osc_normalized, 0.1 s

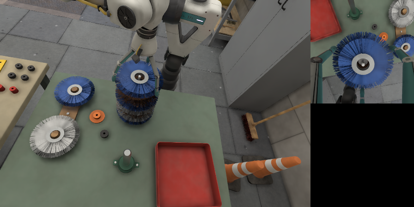R 370 -143 292, 0 0 -100, -56 -83 0, 175, tips 0 -99 198, 89 51 196, -88 51 196. Base. Camera 785 -73 782, -54 3 -84, -22 96 17

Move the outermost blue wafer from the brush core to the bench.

[-0.016, 0.045, 0.053, 0.000, 0.000, 0.000, -0.99, 0.000, 0.000, 0.000, 0.000, 0.000, 0.000, 0.000, 0.000, 0.000, 0.000, 0.000, 0.000]
